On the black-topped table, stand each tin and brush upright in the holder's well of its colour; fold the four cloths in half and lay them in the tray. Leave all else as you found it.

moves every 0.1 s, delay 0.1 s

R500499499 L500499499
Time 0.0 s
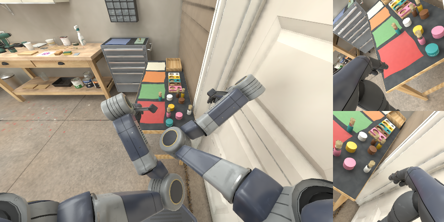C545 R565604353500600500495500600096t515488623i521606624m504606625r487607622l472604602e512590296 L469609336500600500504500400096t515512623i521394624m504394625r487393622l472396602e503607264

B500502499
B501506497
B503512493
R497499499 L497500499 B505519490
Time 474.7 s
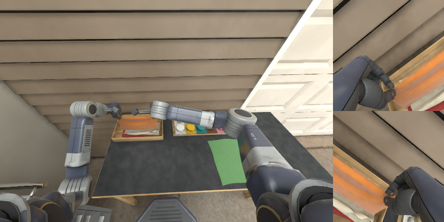C545 R483626357490599509485490598000t513548622i516562624m507545563r490543556l478542551e571582312 L433623357510599510494510401000t515462623i517448624m507455562r490457556l478458551e421623265

R502478477499500500500 L502477477
R502486472 L502485471499500500500e496501492
R502493468 L502493468
R502497466e500500500 L502498467
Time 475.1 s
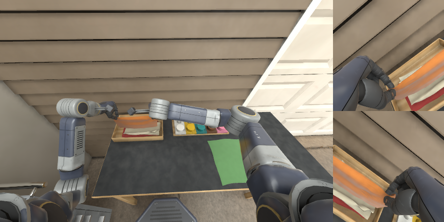C545 R484618347490599508485491598000t513548622i516562624m507545563r490543556l478542551e572579313 L434615347509599508494509401000t515462623i517448624m507455562r490457556l478458551e419622265

R502500466499500500500e499500500 L502500467
R502501467e498502500 L502501467
R501502467e497504500 L502502466
R501504468500500500500 L502503467
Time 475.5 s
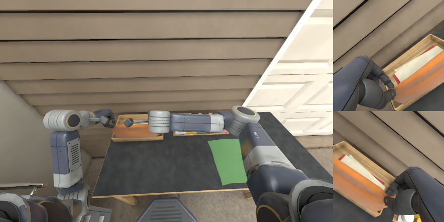C545 R485618333490599507485491598000t513548622i516562624m507545563r490543556l478542551e572580313 L434615333510599508494509401000t515462623i517448624m507455562r490457556l478458551e422627257

R502505469501500500500 L502504469501500500500
R502506471 L501505471
R502507473501500500500e492506499 L501506473501501500500
R501507475e492504500 L502507476501501500500
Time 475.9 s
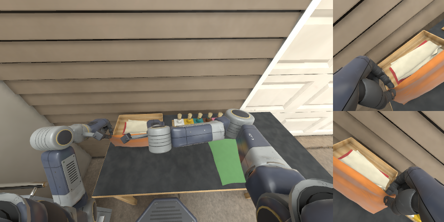C545 R485620320490599509485490598000t513548622i516562624m507545563r490543556l478542551e569583313 L435617320510599510494510401000t515462623i517448624m507455562r490457556l478458551e430632247

R501507477501500500500e491506499 L502506478501500500500
R501507479501500500500e491505499 L501505479
R501506481501500500500 L501505481501500500500
R502505484501500500500 L501505484
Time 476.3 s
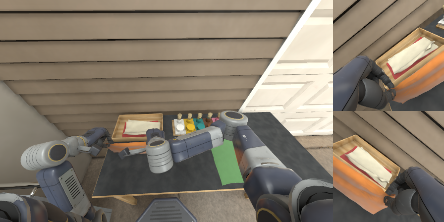C545 R485624311490599511485488598000t513548622i516562624m507545563r490543556l478542551e565586313 L435620311510599512494512401000t515462623i517448624m507455562r490457556l478458551e441635239

R501504486 L501504486
R501503488501500500500 L501503487
R501503489 L501502489
R501502491 L501502492501500501500
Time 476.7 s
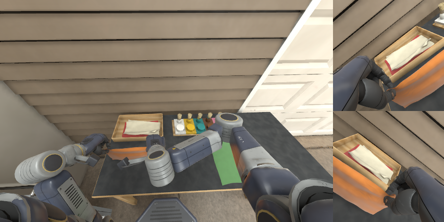C545 R486625306489599512485487598000t513548622i516562624m507545563r490543556l478542551e562588312 L436622305510599512494513401000t515462623i517448624m507455562r490457556l478458551e451636235

R500501493 L501502494
L501501496500500500500
hold
L500499499
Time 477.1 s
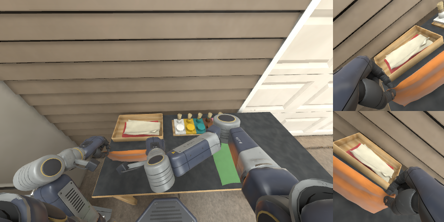C545 R486626303489599512485487598000t514548622i516562624m507545563r490543556l478542551e561589312 L436623303509599513494514401000t515462623i517448624m507455562r490457556l478458551e455635233

R501500499 L500499499
hold
hold
hold
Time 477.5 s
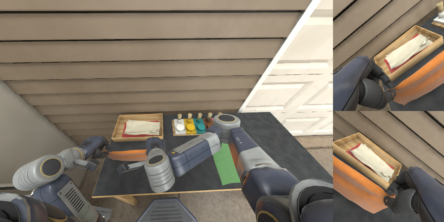C545 R486626303489599512485487598000t514548622i516562624m507545563r490543556l478542551e561589312 L436623303509599513494513401000t515462623i517448624m507455562r490457556l478458551e455635233

hold
R500504500501500500500 L500504499501500500500
R500509500 L500509500
R501512500502500500500e502501500 L501512500501500500500
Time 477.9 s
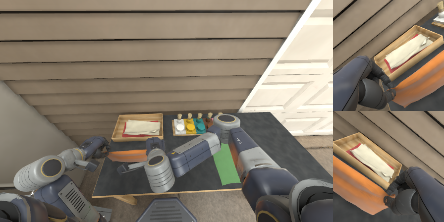C545 R486627304490599513485486598000t514548622i516562624m507545563r490543556l478542551e561589312 L436624303510599514494514401000t515462623i517448624m507455562r490457556l478458551e457635233

R501513501502500501500e502501499 L501513500502500500500
R500514502502500501500e503503498 L500514501502500500500
R501514503502500500500e503503498 L500514503502500500500
R500511505502500500500 L500514506503500500500
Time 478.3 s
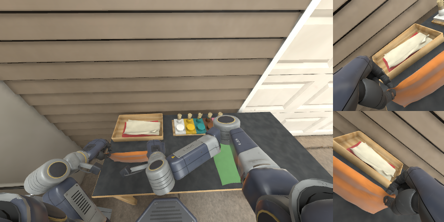C545 R486633305489598515485483597000t514548622i516562624m507545563r490543556l478542551e562590311 L436630304510598516494516402000t515462623i517448624m507455562r490457556l478458551e465634230

R500509507503500501500 L500513509503500500500
R500508508503500501500 L500511511503500500500
R500507509503500500500 L500510512503500500500
R500505511503500500500 L500509512503500500500
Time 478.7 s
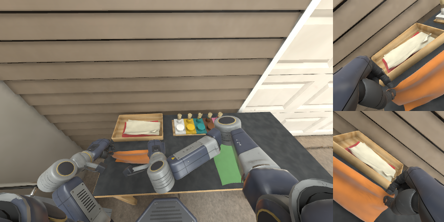C545 R486638308488597519485479597000t514548622i516562624m507545563r490543556l478542551e563591311 L435636309510597520494520402000t515462623i517448624m507455562r490457556l478458551e470633228

R500504512 L500508513503499500500
R500503512502500501500e505495501 L500506514
R500502512 L500505513502500500500
R500501512502500500500 L499504512
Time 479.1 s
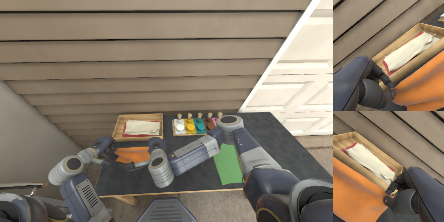C545 R485640314488597522485476596000t514548622i516562624m507545563r490543556l478542551e565590311 L435639315510597523495523403000t515462623i517448624m507455562r490457556l478458551e469633227

R500501510 L500503511502500500500
R500500508501500500500 L500502508
R500500506 L500502506
R501500503 L500501503
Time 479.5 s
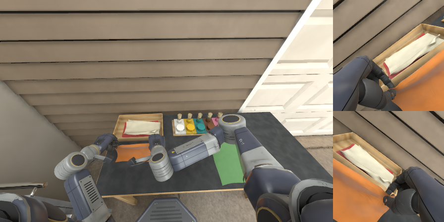C545 R485640319488596524485475596000t514548622i516562624m507545563r490543556l478542551e567589311 L435641320510596525494525403000t515462623i517448624m507455562r490457556l478458551e466633228

hold
hold
hold
hold
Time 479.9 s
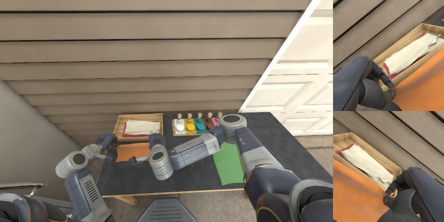C545 R485640319488596524485475596000t515548622i516562624m507545563r490543556l478542551e567589311 L435641321510596525494525403000t515462623i517448624m507455562r490457556l478458551e466634228

hold
R499500499
hold
hold
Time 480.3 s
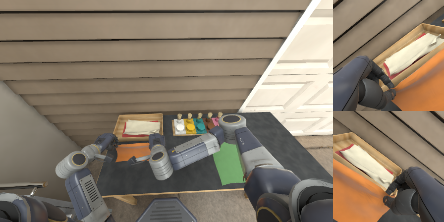C545 R485640319488596524485475596000t515548622i516562624m507545563r490543556l478542551e567589311 L435641321510596525494525403000t515462623i517448624m507455562r490457556l478458551e466634228

hold
hold
hold
hold
hold
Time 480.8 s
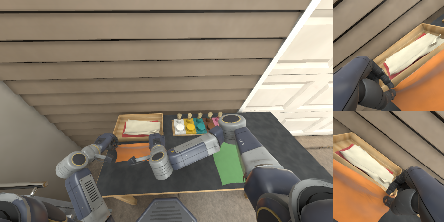C545 R485640319488596524485475596000t515548622i516562624m507545563r490543556l478542551e567589311 L435641321510596525494525403000t515462623i517448624m507455562r490457556l478458551e466634228

hold
hold
hold
hold
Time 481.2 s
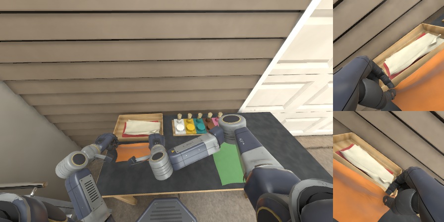C545 R485640319488596524485475596000t515548622i516562624m507545563r490543556l478542551e567589311 L435641321510596525494525403000t515462623i517448624m507455562r490457556l478458551e466634228

hold
hold
hold
hold
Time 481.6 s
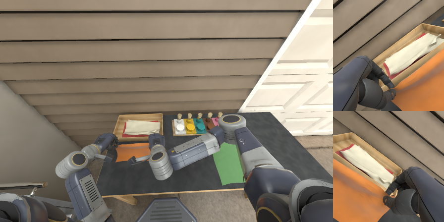C545 R485640319488596524485475596000t515548622i516562624m507545563r490543556l478542551e567589311 L435641321510596525494525403000t515462623i517448624m507455562r490457556l478458551e466634228

hold
hold
hold
R500503502 L500503502
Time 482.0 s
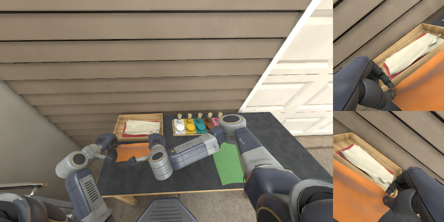C545 R485640319488596524485475596000t515548622i516562624m507545563r490543556l478542551e567589311 L435641321510596525494525403000t515462623i517448624m507455562r490457556l478458551e466634228

R500508505 L499507505
R500511507e502500500 L500510506
R501512508e502500500 L500510507499500500500
R501513509499500500500e503501499 L500512507
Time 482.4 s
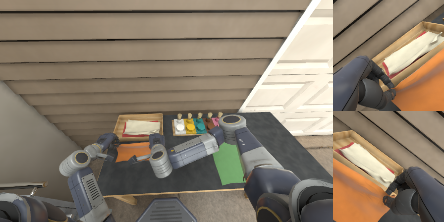C545 R485644322488596524485475596000t515548622i516562624m507545563r490543556l478542551e567589311 L435645323511596524494525403000t515462623i517448624m507455562r490457556l478458551e465634228

R500515509e503503498 L500514507
R500517508499500500500e501504498 L500516507499500501500
R500517506499500500500 L500517506
R500516505498500500500 L500516505499500500500
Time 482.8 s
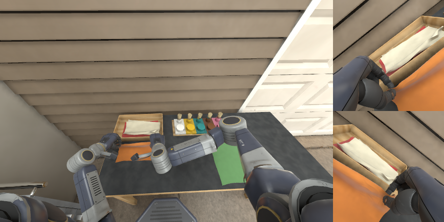C545 R485651326488597522485476596000t515548622i516562624m507545563r490543556l478542551e568590310 L434651327510597522494523403000t515462623i517448624m507455562r490457556l478458551e463634229

R500515504 L500514504499500500500
R500513503499500500500 L500512503499500500500
R500510503 L501511503499500500500
R500508502 L501509502
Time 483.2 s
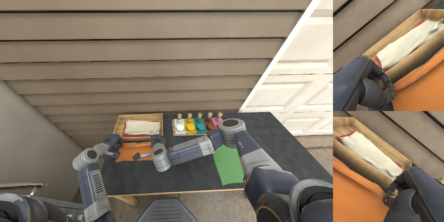C545 R484658328488597520485479597000t515548622i516562624m507545563r490543556l478542551e568593309 L434657329510597521494521402000t515462623i517448624m507455562r490457556l478458551e462634229

R501507501499500500500 L500506501
L500503500
R500500500
hold
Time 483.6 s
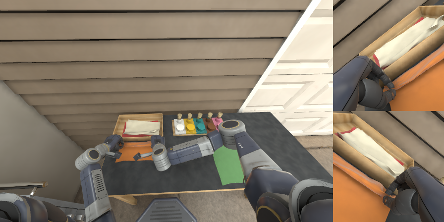C545 R484660329488598519485480597000t515548622i516562624m507545563r490543556l478542551e569594308 L434660330510597520494521402000t515462623i517448624m507455562r490457556l478458551e462634229

hold
L500500499
hold
R501500499t501505498i501493498m500500501r500499501l500500501 Lt501492497i501507497m500500502r500500501
Rt500491501i500501500m500500502r500498504e499497502 Lt500504500i499494500m500502504r500502504l500500502
Rt499476502i499509501m500499507r500498508l501498504 Lt500516501i498482501m499501509r500502508l501503505
Rt500474502i499512501m500499510r500498508l501498506 Lt500519501i498479501m499501509r500502508l501502504
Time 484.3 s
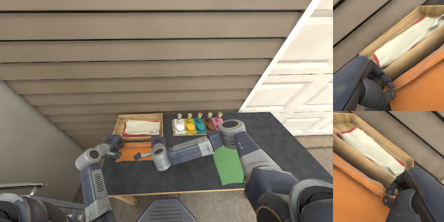C545 R485660329488598519485480597000t516546623i516562624m507545564r490542557l478542551e568594309 L434660330510597520494521402000t515462623i517447624m507456564r490458557l478458552e462634229

Rt500479501l500498504 Li498483501l500501503
Rt500490500m500500505r500499503 Lr500501503l500500502
Rl500500502 Lt500502500m500500502r500500502
Rr500500501 Ll500500502
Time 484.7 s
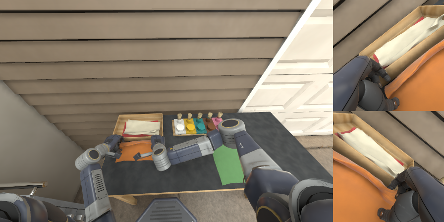C545 R485660329488598519485480597024t515520625i515574625m507543573r490540565l478539556e568593309 L434660330510597520494521402024t515480624i515426625m506457573r490460565l478460557e462634229

hold
Rl501500501 Ll500500502
R500498500 L500498500499500500500l501500501
R500496501499500500500l500500501 L500496500498500500500
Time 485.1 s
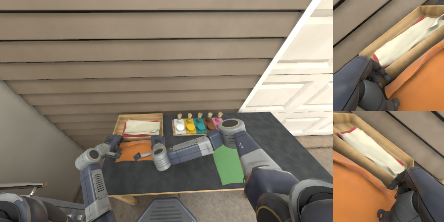C545 R485660329488598519485480597025t515519624i515574625m507543574r490540566l479540558e568593309 L434660330510597520494521402025t515481624i515426625m506457574r490460566l478460559e462634229

R500494502498500500500 L500494501498500500500
R500493502497500499500 L500493501497500501500
R500492501497500499500 L501492500497500501500
R500490500497500500500l501499501 L501490499497500500500
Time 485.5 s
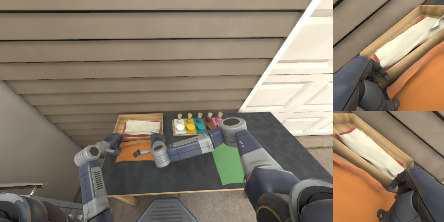C545 R484658330489598515485483597025t515519624i515574625m507543574r490540566l478540559e569592309 L434658330509598516494517402025t515481624i515425625m506457574r490460566l479460559e458635230

R501489498497500500500 L501489497496500500500
R501488496496500499500 L501488495496500500500
R501490493495500499500 L501490491496500500500
R501493488495500499500e500494502 L501493487495500500500
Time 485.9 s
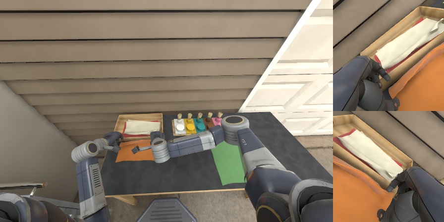C545 R485653328490599510485489598025t515519624i515574625m507543574r490540566l479539560e570590310 L434653328509599511494511401025t515481624i515425625m506457574r490460566l479460559e454635232

R501497485495500499500e499497501 L501496484495500501500
R501500482495500499500e499500500 L501499482496500501500
R501502482495500500500 L501502482495500500500
R500503484494500500500 L501503484495500500500
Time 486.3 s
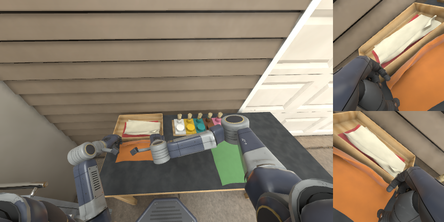C545 R485653322491600502485497599025t515519624i515574625m507543574r490540566l479539560e569589310 L435653321509600504494504400025t515481624i515425625m506457574r490460566l479460559e456635231

R500505487495500499500 L501505486496500500500
R501508490 L501508489
R501510493 L500510493499500500500
R501510496 L500510496
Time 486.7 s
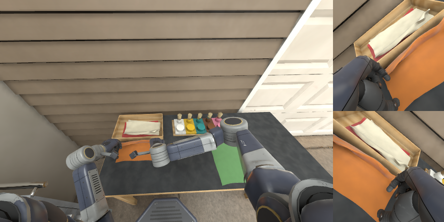C545 R485656317492600497485502599025t515519624i515574625m507543574r490540566l479539560e569591310 L435656316509600499494500400025t515481624i515425625m506457574r490460566l479460559e461635229

R500509497 L500509497
R500508498e499501500 L501508498e507500500
R500506499 L501505499
L500502499
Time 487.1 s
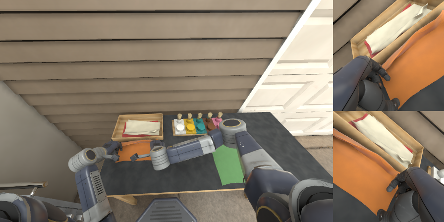C545 R485659316492600497485502599025t515519624i515574625m507543574r490540566l479539560e569593309 L435659315509600499494499400025t515481624i515425625m506457574r490460566l479460559e464634229

hold
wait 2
R500502500 L501502499
R500505501 L501505499
R500506501 L501506500
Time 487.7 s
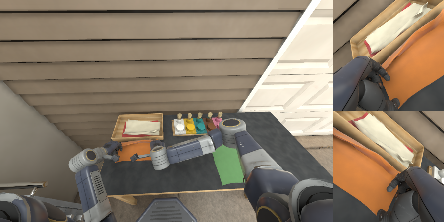C545 R485660316492600497485502599025t515519624i515574625m507543574r490540566l479539560e568593309 L435660315509600499494499400025t515481624i515425625m506457574r490460566l479460559e465634229

R500505501 L500506500
hold
hold
L501499499
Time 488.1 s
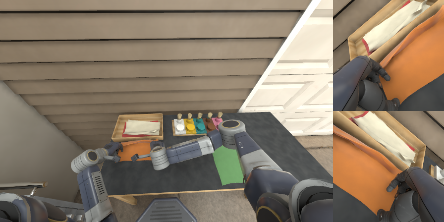C545 R485662317492600497485502599025t515519624i515574625m507543574r490540566l479539560e568594308 L435663315509600499494499400025t515481624i515425625m506457574r490460566l479460559e465634228

hold
R500500499
hold
L500500499
R500502499 L500501499
R500504499 L500502499
R500504499
